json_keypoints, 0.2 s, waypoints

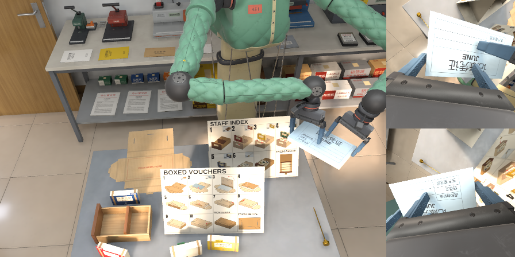R 746 -22 333, 28 -11 -95, -81 -56 -18, 110. L 824 90 336, 4 -40 -91, -87 -47 17, 110. Base. Camera 1585 -623 1372, -69 12 -72, 22 97 -5
{"right": {"points": [712.0, -8.8, 447.1, 799.0, 14.3, 344.5, 693.5, -57.9, 321.1]}, "left": {"points": [819.4, 138.9, 445.8, 767.6, 60.2, 347.1, 880.5, 120.7, 325.2]}, "base": [0.0, 0.0, 0.000]}

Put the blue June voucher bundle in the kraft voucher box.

{"right": {"points": [713.5, -5.1, 448.9, 801.7, 18.8, 347.5, 696.3, -53.0, 322.2]}, "left": {"points": [818.5, 138.7, 444.8, 764.7, 59.5, 347.6, 878.2, 118.2, 323.8]}, "base": [-0.1, -2.5, 0.002]}
